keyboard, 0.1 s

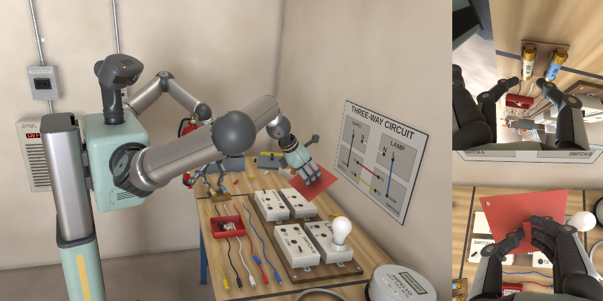R 299 488 966, 56 81 17, 32 -1 -95, 8, tips 0 -13 145, 23 13 146, 0 13 146, -23 12 146. L -38 652 1210, 9 92 -38, 94 6 35, 29, tips 0 24 145, 23 -102 129, 0 -22 147, -23 -103 129. Base. Camera 721, 1 38 93, 100 -2 0

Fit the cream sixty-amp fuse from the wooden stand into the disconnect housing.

R> x8 L> f12 x3 thumb 0 -1 0 middle 0 1 0
